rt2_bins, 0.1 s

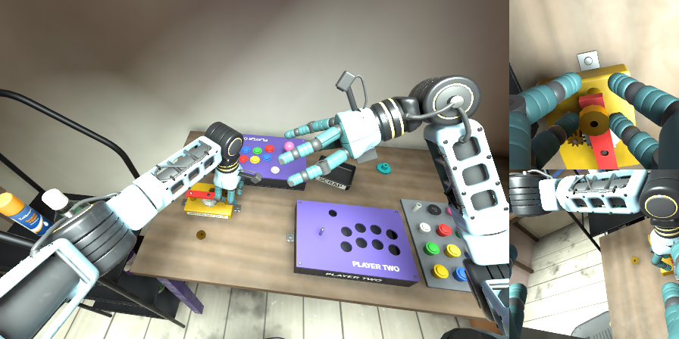R 403 -110 380, 7 89 -45, 85 -29 -44, 112, tips 19 -66 131, 19 66 131, -19 66 131, -19 -66 131. L 532 11 83, 0 0 -100, -90 44 0, 19, tips 19 18 131, 19 -17 132, -19 -19 132, -19 19 132. Base. Head -7 50. Camera 130 -10 681, 63 -8 -77, -12 -99 0

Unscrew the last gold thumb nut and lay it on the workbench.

0 128 128 128 128 128 128 0 128 128 128 128 128 128 128 128 128 128 128 128 131 128 128 128 129 172 212 128 128 128 128 128 128 128 129 128 128 128 128 128 128 128 128 128
